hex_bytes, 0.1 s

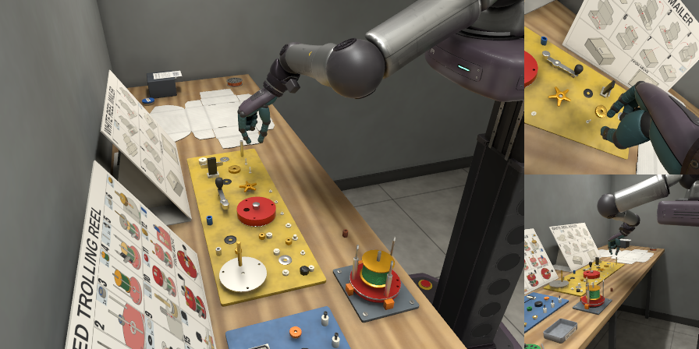R -35 503 1001, 0 100 -1, -99 0 -16, 8, tips 15 31 125, 16 63 126, 6 44 74, -10 40 66, -21 39 60. Base. Camera 614, -1 53 85, 100 3 0

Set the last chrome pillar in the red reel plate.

70885A810800800800EB2800800800800800800800800800800800800800800800800800800
